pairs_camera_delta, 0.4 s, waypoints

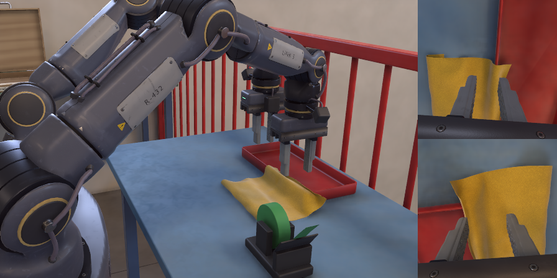R 190 62 950, 0 94 34, -94 12 -32, 46. L 136 -4 1092, 0 94 34, 94 -12 32, 26. Base. Camera 474, 0 -94 -34

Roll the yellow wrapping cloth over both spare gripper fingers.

R: position x=-68 y=+7 z=-10 rotation rx=-0.1 ry=-0.1 rz=+0.5 grip=+30 | L: position x=-112 y=+2 z=-16 rotation rx=-0.1 ry=+0.1 rz=+0.0 grip=-3 | base forward=+0 left=+0 turn_left=+0.0
